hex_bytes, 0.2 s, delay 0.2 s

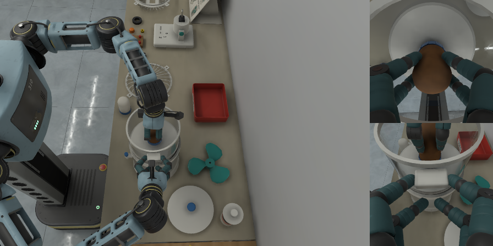R -45 817 302, -3 58 82, 100 0 3, 39, tips 19 -27 131, 19 28 131, -19 12 127, -19 -12 128. L -48 816 424, 0 100 1, -6 1 -100, 24, tips 19 21 129, 19 -20 130, -19 -26 131, -19 28 131. Base. Camera 1100, 6 87 49, 100 -7 0

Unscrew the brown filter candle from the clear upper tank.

800800800800800800C9480080080080080E80080080D8058007EE8087FC7FC7FC7FA7DF2C0E97800800800800800800800800800800800800800800800
